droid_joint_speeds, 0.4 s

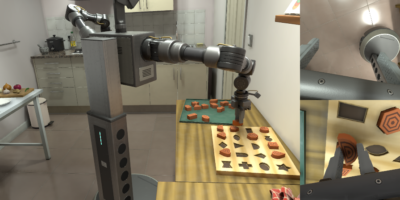R joints 91 97 -111 109 -72 -6 -44, 272 -609 868, 0 1 -100, -57 -82 0, 26. L joints -11 123 7 118 -68 25 129, 371 517 1097, 0 0 -100, 0 -100 0, 110. Torso joints 755. Base. Camera -939 -1059 1433, 71 62 -34, 65 -76 -5

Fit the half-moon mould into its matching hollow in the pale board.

[0.03, 0.31, 0.00, -0.36, 0.01, 0.09, -1.95, 0.85, -0.01, 0.00, 0.00, 0.00, 0.01, -0.01, 0.00, 0.00, 0.004, 0.000, 0.000, 0.000]
